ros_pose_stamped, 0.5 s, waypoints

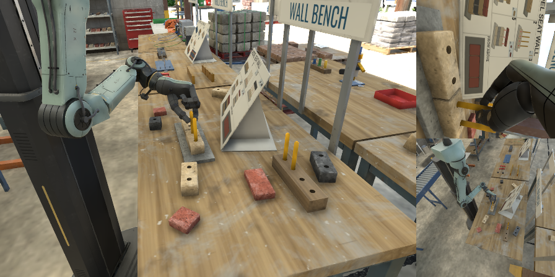R 314 122 971, 47 -63 -61, 83 55 7, 1, tips 19 41 149, 22 69 150, 8 52 83, -13 50 74. Base. Camera 512 -701 1359, -15 86 -49, 99 15 -4
pose: {position: {x: 0.3138, y: 0.1220, z: 0.9712}, orientation: {x: 0.439, y: 0.784, z: -0.180, w: 0.401}}
gripper: {position: 0.0007}
thumb: {thumb_x: 0.0194, thumb_y: 0.0408, thumb_z: 0.1487}
index: {index_x: 0.0215, index_y: 0.0688, index_z: 0.1504}
middle: {middle_x: 0.0082, middle_y: 0.0524, middle_z: 0.0834}
ring: {ring_x: -0.0132, ring_y: 0.0496, ring_z: 0.0738}
base: {forward: 0.0000, left: 0.0000, turn_left: 0.000}

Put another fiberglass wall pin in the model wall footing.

pose: {position: {x: 0.3141, y: 0.1220, z: 0.9865}, orientation: {x: 0.439, y: 0.783, z: -0.180, w: 0.401}}
gripper: {position: 0.0076}
thumb: {thumb_x: 0.0192, thumb_y: 0.0353, thumb_z: 0.1488}
index: {index_x: 0.0205, index_y: 0.0752, index_z: 0.1505}
middle: {middle_x: 0.0077, middle_y: 0.0523, middle_z: 0.0838}
ring: {ring_x: -0.0132, ring_y: 0.0496, ring_z: 0.0748}
